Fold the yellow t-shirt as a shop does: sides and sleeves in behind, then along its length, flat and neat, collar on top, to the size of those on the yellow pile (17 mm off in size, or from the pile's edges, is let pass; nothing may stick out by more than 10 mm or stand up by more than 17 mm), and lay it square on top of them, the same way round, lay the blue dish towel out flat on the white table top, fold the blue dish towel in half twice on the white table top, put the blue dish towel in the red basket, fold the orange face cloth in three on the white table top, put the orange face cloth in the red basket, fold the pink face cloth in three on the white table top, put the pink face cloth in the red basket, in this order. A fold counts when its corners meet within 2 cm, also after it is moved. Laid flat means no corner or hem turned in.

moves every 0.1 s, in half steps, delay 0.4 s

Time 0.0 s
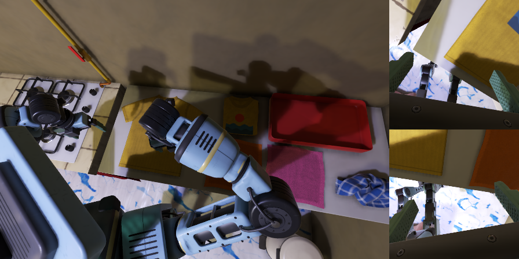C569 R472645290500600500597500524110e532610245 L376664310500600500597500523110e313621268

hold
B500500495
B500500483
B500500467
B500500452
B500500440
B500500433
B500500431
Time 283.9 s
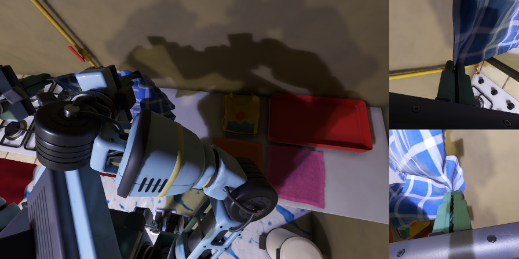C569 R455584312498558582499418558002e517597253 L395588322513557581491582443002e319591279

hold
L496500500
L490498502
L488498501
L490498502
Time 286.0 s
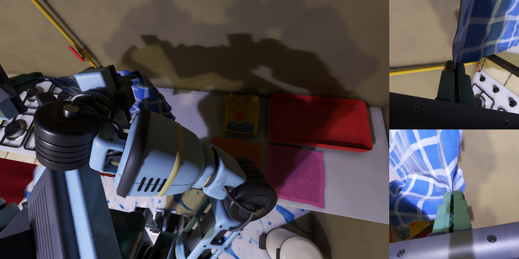C569 R454584312498558582499418558002e516597253 L390587323513557581491582443002e314592279

hold
hold
hold
hold
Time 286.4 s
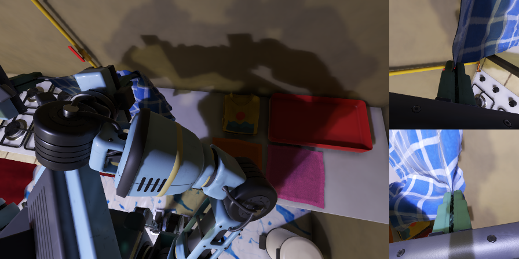C569 R454584312498558582499418558002e516597253 L390587323513557581491582443002e314592279

hold
hold
hold
hold
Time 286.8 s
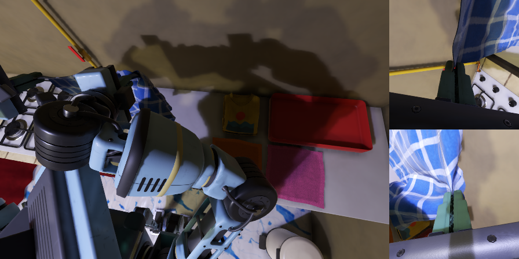C569 R454584312498558582499418558002e516597253 L390587323513557581491582443002e314592279

hold
hold
hold
R500512500501500507500 L504500500
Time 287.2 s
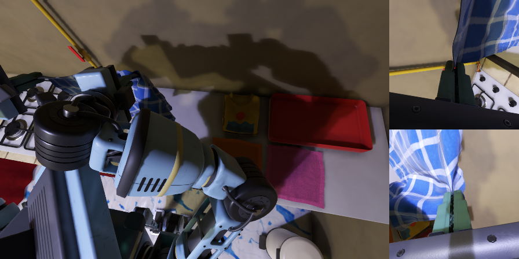C569 R454584312498558582499418558002e516597253 L390587323513557581491582443002e314592279

R497526501502502516500 L509500500
R496540500502504525500 L516498498
R491548500503504532500 L521498498
R491552500504506535500 L523496497
R491552500504506535500 L523496497
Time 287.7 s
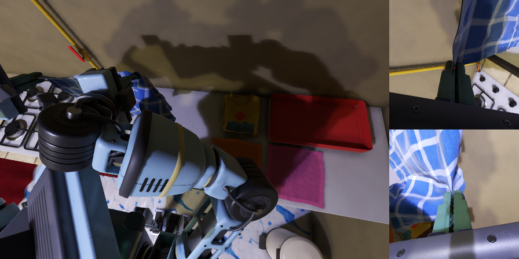C569 R454584312497557582500418557002e517598253 L390587323513557581491582443002e315592279

R490550502502504534500 L521496496
R490550502502502534500e531546494 L521498496
R490550502501502536500 L521498496
R488550501500500535500 L520498496
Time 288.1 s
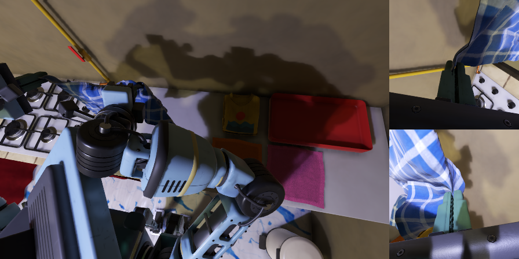C569 R453594313488553584520419555002e523606255 L394587322513557581491582443002e318591279

R488548501500498535500 L519496497
R486546502500498535500 L518496499
R484546502498496534500 L516498498
R484544502496494533500 L514498498
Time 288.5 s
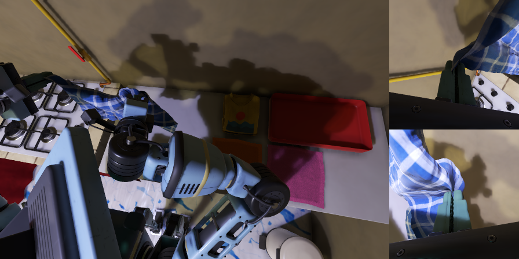C569 R450607313476547585545427552002e529616254 L399586321513557581491582443002e323589280

R484542502494492532500 L514498498
R484540502494490532500 L514498498
R484538502494488532500 L514498498
R484538502494488532500e515552481 L512498497
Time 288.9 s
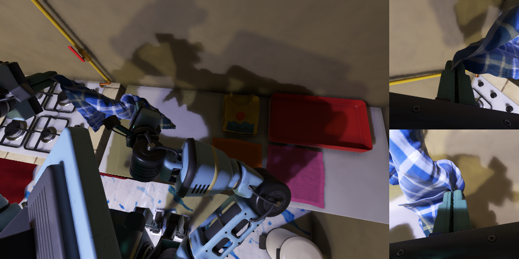C569 R447617314463540584560441554002e534628253 L402586321513557581491582443002e326588280

R481538503494488532500e513552482 L512496497
R481538503492486532500e511550481 L512496499
R481538503493482530500 L513498499
R480536504492480527500 L514498498
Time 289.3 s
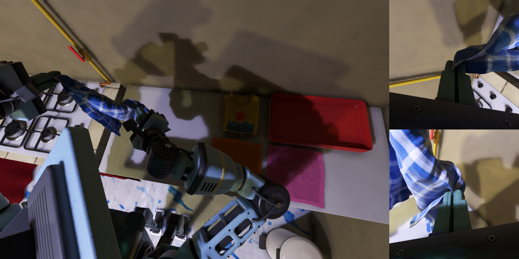C569 R444625314448532579568460561002e537641250 L406585321513557581491582443002e329587280

R479536504491478525500 L512496497
R477534503492476523500 L512496499
R477534503491474520500 L512496499
R479532502491474520500 L512496499
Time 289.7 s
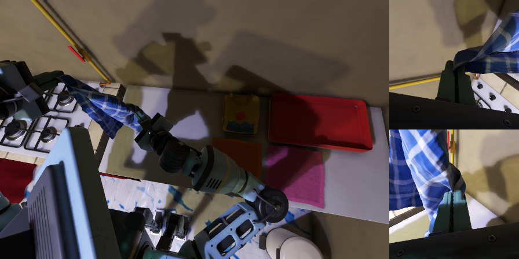C569 R440633315433522571568479570002e540651246 L408585320513557581491582443002e332587280

R484526502493480515500 L508494497
R490520502494486508500 L503494497
R495514502497492503500 L501494498
Le499492493
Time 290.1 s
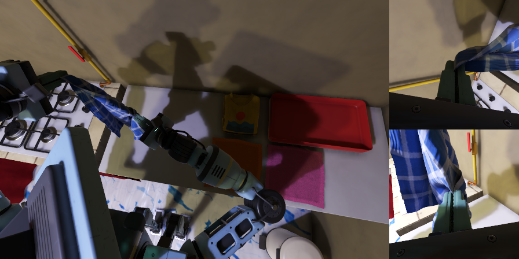C569 R435640316418514556556494583002e540658244 L411584320513558581491582443002e334586280

hold
hold
R501508498497500497500
hold
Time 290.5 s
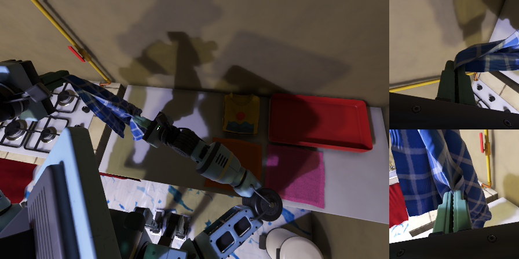C569 R433643316413509548549500587002e539661245 L412584320513558581491582443002e336585280

hold
hold
hold
hold
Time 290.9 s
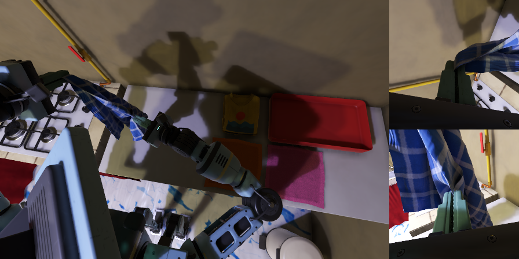C569 R433642316413509548549500587002e539661245 L412584320513558581491582443002e335585279

R506510496499500497540
R515514491499500497540
R524516487497500497540
R527508484499500497527
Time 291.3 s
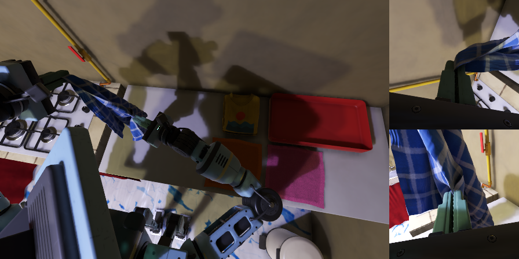C569 R433642316413509548548500587002e539661245 L412584320513558581491582443002e335585279

R527510484e518496469
R526510486e518498469
R528510486
R529512485
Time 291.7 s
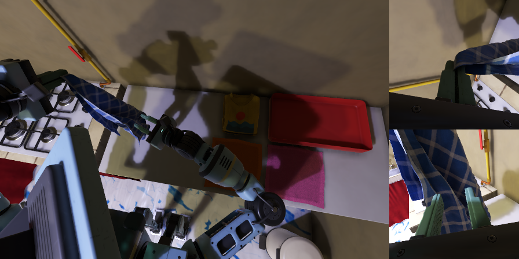C569 R436645314413510548549500587040e541662242 L412583319513557581491582443002e335585279

R527510484
R526510486
R521508488
R515506491
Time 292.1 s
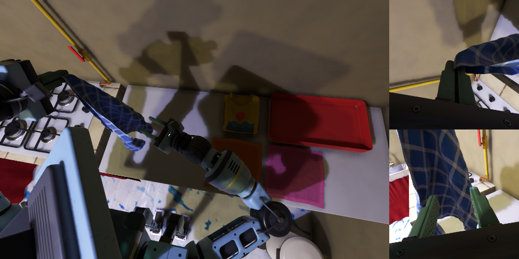C569 R442647311413510548549500587045e544662235 L412584319513557581491582443002e335585279

hold
hold
R500500500
hold
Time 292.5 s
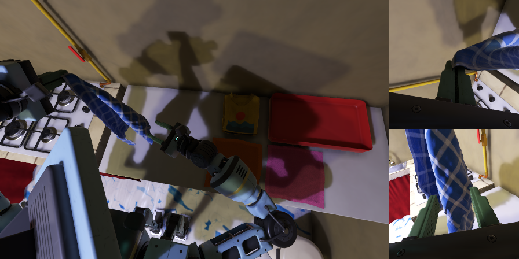C569 R447649308413511548549500587045e547663228 L412583319513557581491582443002e335585279

hold
hold
hold
hold
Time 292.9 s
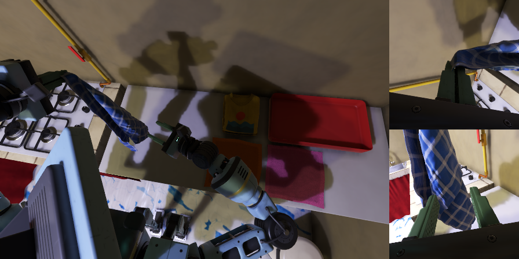C569 R448649307413510548548500587045e547663227 L412584319513557581491582443002e335585279

hold
hold
hold
hold
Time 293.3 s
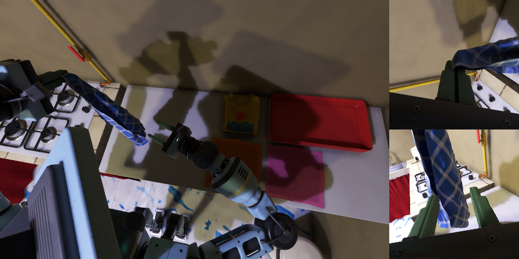C569 R448649307413511548549500587045e547663227 L412584319513557581491582443002e335585279

hold
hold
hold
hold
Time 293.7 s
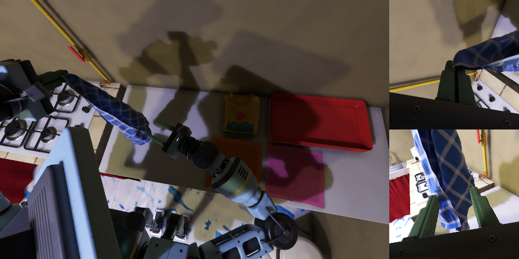C569 R448649307413511548549500587045e547663227 L412584319513557581491582443002e335585279

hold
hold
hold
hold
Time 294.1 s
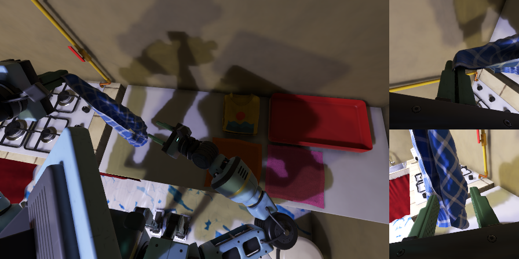C569 R448649307413510548549500587045e547663227 L412584319513557581491582443002e335585279

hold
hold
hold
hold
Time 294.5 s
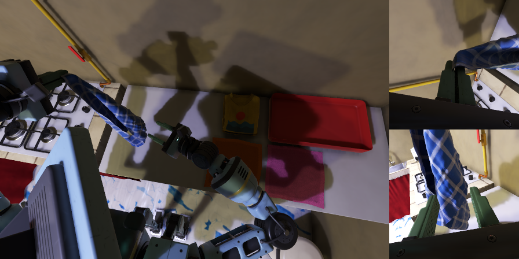C569 R448649307413510548548500587045e547663227 L412584319513557581491582443002e335585279

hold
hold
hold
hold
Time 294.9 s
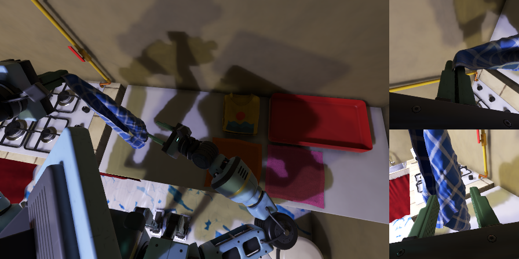C569 R448649307413510548548500587045e547663227 L412584319513557581491582443002e335585279

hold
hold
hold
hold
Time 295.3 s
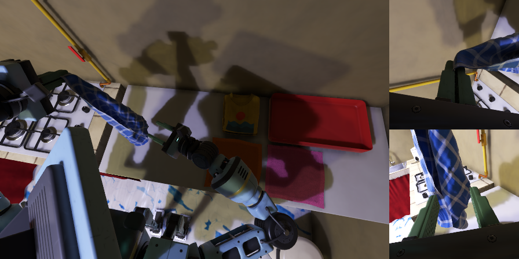C569 R448649307413510548548500587045e547663227 L412584319513557581491582443002e335585279

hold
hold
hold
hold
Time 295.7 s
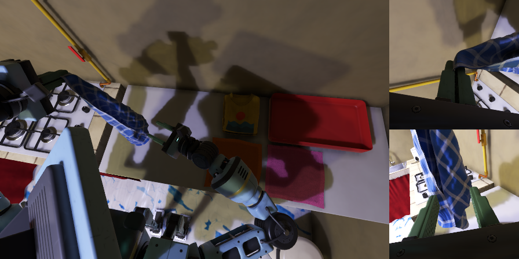C569 R448649307413510548548500587045e547663227 L412584319513557581491582443002e335585279

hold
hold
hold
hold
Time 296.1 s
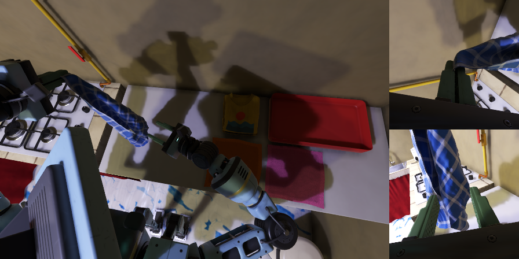C569 R448649307413510548549500587045e547663227 L412584319513557581491582443002e335585279

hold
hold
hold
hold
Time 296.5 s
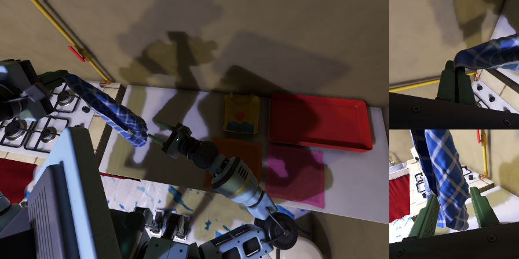C569 R448649307413510548549500587045e547663227 L412584319513557581491582443002e335585279

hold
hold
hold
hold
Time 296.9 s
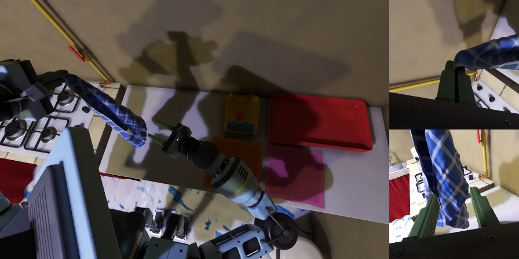C569 R448649307413510548548500587045e547663227 L412584319513557581491582443002e335585279

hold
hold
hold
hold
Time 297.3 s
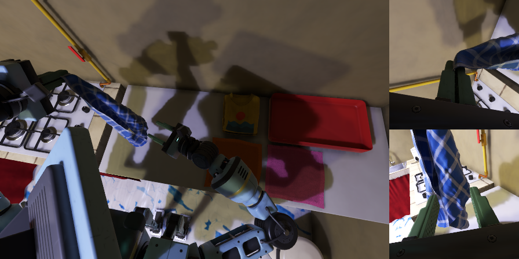C569 R448649307413510548548500587045e547663227 L412584319513557581491582443002e335585279

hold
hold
R498510495500498500494
R494524489
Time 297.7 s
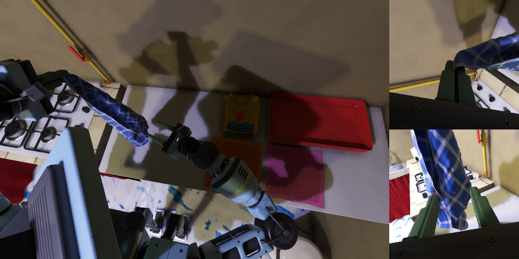C569 R448649307413510548548500587045e547663227 L412584319513557581491582443002e335585279

R490536482500496500497
R490544478499494497500
R490548478499494497500
R490548478499494497500
R488548477498494499500e499514487
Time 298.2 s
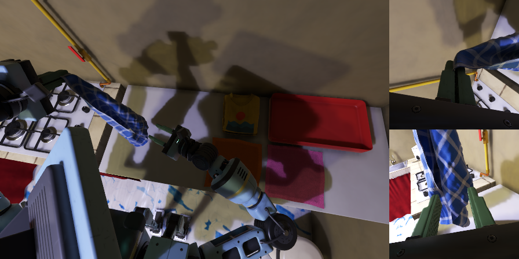C569 R447653306412511547547500588036e547664226 L412584319513557581491582443002e335585279

R488546477498494499500
R490538482499496497500
R494526489
R496512494
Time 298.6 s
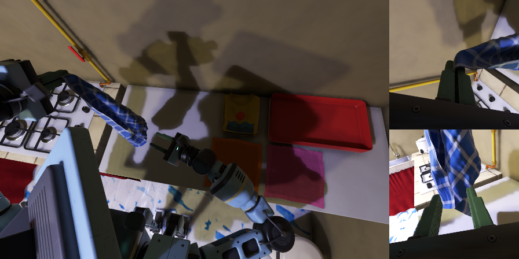C569 R445662302411512544544500590036e547669223 L412584319513557581491582443002e335585279

R499504497
hold
hold
hold
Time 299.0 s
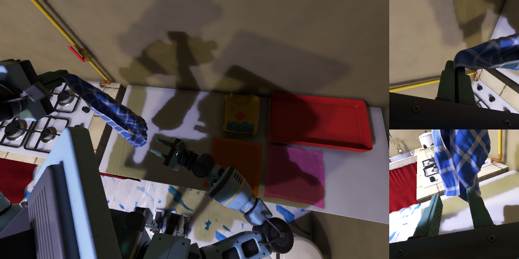C569 R443670298410513541541500591036e546671221 L412583319513557581491582443002e335585279

hold
hold
hold
hold
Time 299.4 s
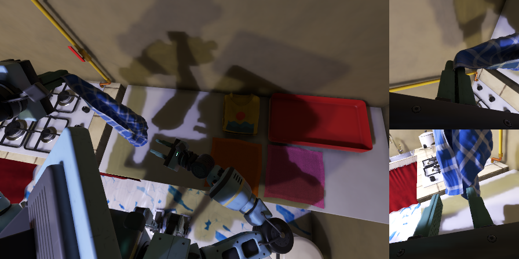C569 R443670298410514541541500591036e546671221 L412583319513557581491582443002e335585279

R496504505500492500494
R492506507501484498500
R488506512499476497494
R487506514499470497500
R484506515501468498500
R485508513500466500500
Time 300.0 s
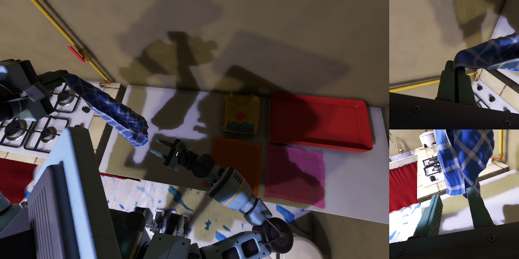C569 R443670298409514539539500592035e546672221 L412583319513557581491582443002e335585279

R485508513499466497500
R487508514499468497500
R487508514499468497500
R487508514499470497500
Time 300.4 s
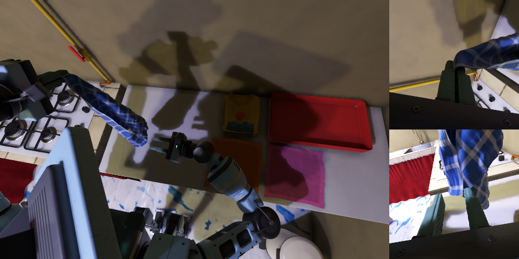C569 R440672301403515519520500598029e539679230 L412584319513557581491582443002e335585279

R489504510501476498500e469494545
R492504507500482500500e479492532
Re488496517
hold
